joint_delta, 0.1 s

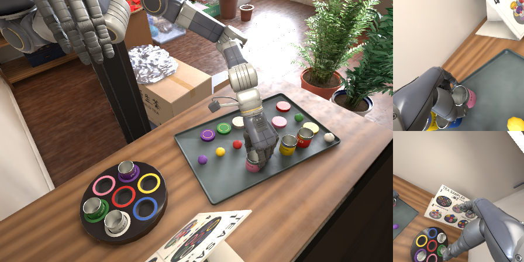R joints -41 102 29 68 -59 -116 -14, 532 -69 469, 0 0 -100, 100 0 0, 96, tips 15 -12 123, 21 106 124, 4 106 125, -13 107 122, -28 104 102. L joints 42 60 -73 76 42 -61 23, 635 222 53, 3 0 -100, -99 11 -3, 28, tips 15 -17 124, 15 -75 126, 6 -44 74, -10 -41 66, -21 -39 60. Torso joints 565. Base. Camera 934 -98 624, -62 29 -73, 49 87 -8

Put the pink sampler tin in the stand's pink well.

L500501501500501499500485t501495499i501506498m500500499r500500498l500500499 B500500500
